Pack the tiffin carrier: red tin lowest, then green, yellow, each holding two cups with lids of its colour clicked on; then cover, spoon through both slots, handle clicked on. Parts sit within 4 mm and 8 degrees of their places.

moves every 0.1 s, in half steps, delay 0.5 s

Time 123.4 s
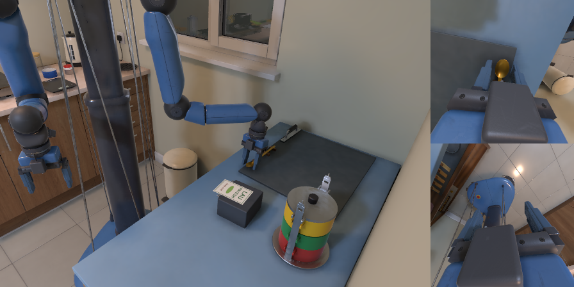C532 R379647414500600500404500472094e340605482 L540674484488598487424500565045e468610486

hold
hold
hold
hold
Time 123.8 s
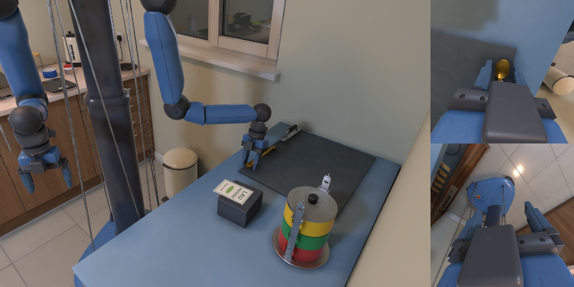C532 R379647414500600500404500473094e340605482 L540674484489598486424501565037e468610486

hold
L500484500
L500468497
L497462485
L495462465
L492462437
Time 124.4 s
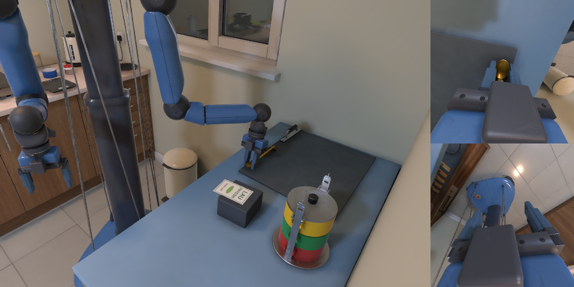C532 R379647414500600500404500473094e340605482 L540674484489598486424501565028e468610486

L488464413
L485468401
L486468396
L486468396
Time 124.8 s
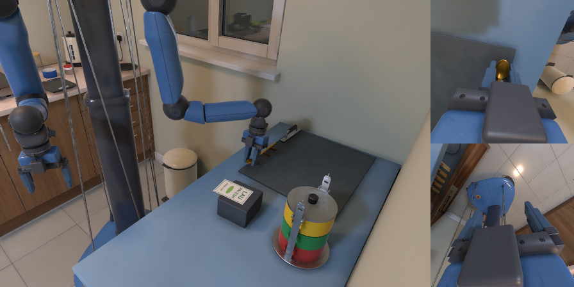C532 R379647414500600500404500473094e340605482 L540667480489598486424501565028e467610486

L486470396
L486470396500502500500
L486470396
L486470396
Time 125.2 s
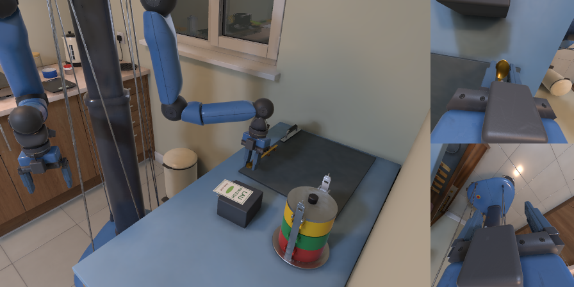C532 R379647414500600500404500473094e340605482 L537660459489598487424500565028e466610484

L486468396497500500500
L486466396
L487464398
L486460399
